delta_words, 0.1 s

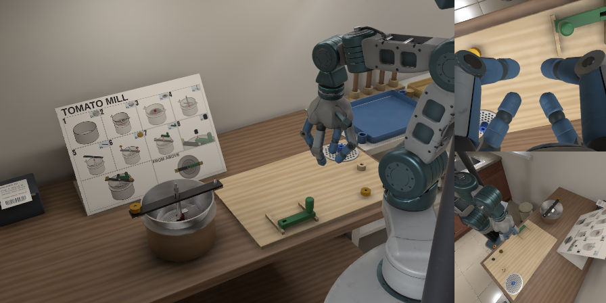R 209 689 1102, 0 100 0, -83 0 56, 40, tips 0 -29 157, 30 0 157, 0 30 157, -29 0 157. Camera 861, -3 52 85, 100 6 0

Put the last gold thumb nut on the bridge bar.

R right 60 down 19 away 18 ccw 14 close 1t500499500i501500500m500499500r500500500
